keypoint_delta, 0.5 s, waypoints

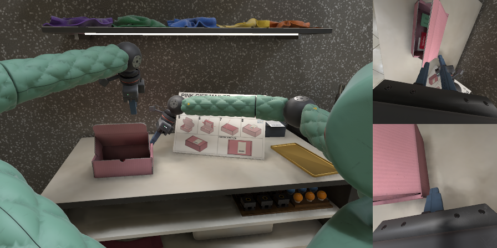R -159 438 1037, -56 82 -14, -16 6 99, 0. L -192 228 869, -6 89 46, -11 -46 88, 28. Base. Camera 505, 0 32 95, 100 0 0

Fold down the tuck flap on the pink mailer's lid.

R483515491501500500501500500 L502551461495469534495489535 B500500499
